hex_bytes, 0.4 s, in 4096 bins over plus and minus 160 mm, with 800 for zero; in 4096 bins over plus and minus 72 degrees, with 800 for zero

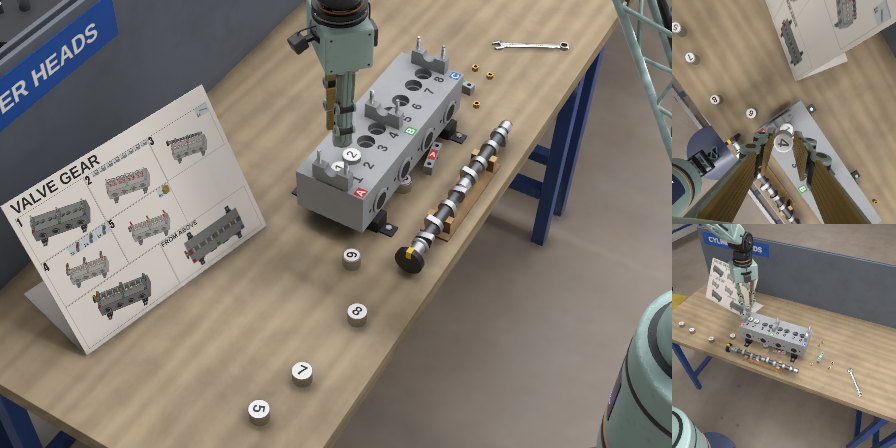R 4 1195 1317, 0 100 -1, -28 1 96, 33. Camera 1438, 0 74 67, 100 0 0

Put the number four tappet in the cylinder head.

5F69D885480080862ADDC
